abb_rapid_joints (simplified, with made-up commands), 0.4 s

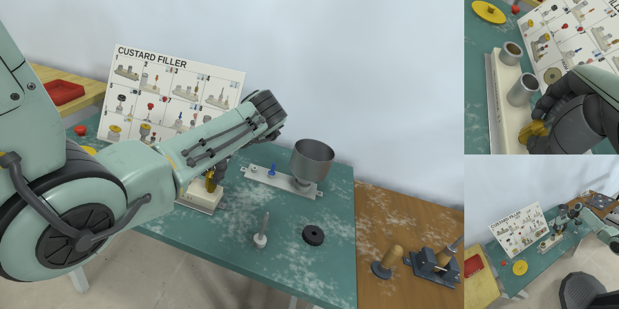R joints 18 6 86 35 -80 -73, 541 -18 104, 0 0 -100, 61 79 0, 23, tips 19 34 149, 31 76 150, 8 77 149, -14 52 67. Torso joints 827. Camera 56 -210 545, 78 23 -58, 36 -93 11
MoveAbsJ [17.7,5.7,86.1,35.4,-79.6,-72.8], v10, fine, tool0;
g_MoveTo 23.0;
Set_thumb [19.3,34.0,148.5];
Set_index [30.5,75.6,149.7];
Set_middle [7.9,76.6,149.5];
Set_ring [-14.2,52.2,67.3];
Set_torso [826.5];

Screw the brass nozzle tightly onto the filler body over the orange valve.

MoveAbsJ [17.7,5.9,84.4,35.5,-78.3,-73.8], v30, fine, tool0;
g_MoveTo 8.0;
Set_thumb [19.2,50.4,144.3];
Set_index [29.8,68.6,147.6];
Set_middle [7.6,68.2,146.8];
Set_ring [-14.3,52.3,67.4];
